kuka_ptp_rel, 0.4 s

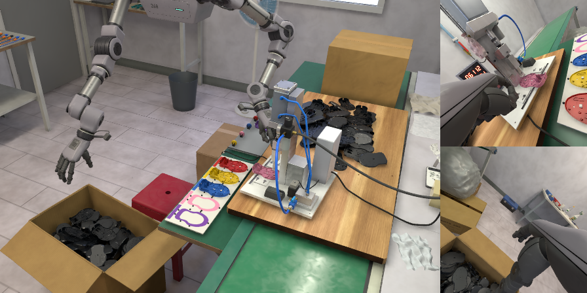R joints 42 -10 24 147 34 -150, 641 -76 51, -1 -11 -99, 100 -9 0, 96, tips 15 -12 123, 26 105 124, 5 106 125, -16 106 122, -40 102 103. L joints -53 35 101 -47 -44 117, 187 521 107, 16 19 -97, -61 -75 -25, 0, tips 33 -78 95, 26 -110 121, 5 -40 64, -11 -38 59, -27 -36 55. Torso joints 580. Base. Camera 1524 934 963, -76 -36 -53, -44 90 2

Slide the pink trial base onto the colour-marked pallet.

R: PTP_REL {A1 0.03, A2 -0.01, A3 -0.05, A4 -0.03, A5 -0.02, A6 0.04}
L: PTP_REL {A1 -0.03, A2 0.00, A3 0.06, A4 0.01, A5 -0.04, A6 -0.02}
L: GRIP(25.9)
L: SET_thumb({thumb_x -9.1, thumb_y 62.3, thumb_z 33.3})
L: SET_index({index_x -0.3, index_y 4.9, index_z 3.8})
L: SET_middle({middle_x 0.0, middle_y -2.1, middle_z 7.2})
L: SET_ring({ring_x -0.1, ring_y -0.9, ring_z 4.1})
L: SET_little({little_x -0.4, little_y -0.3, little_z 1.7})
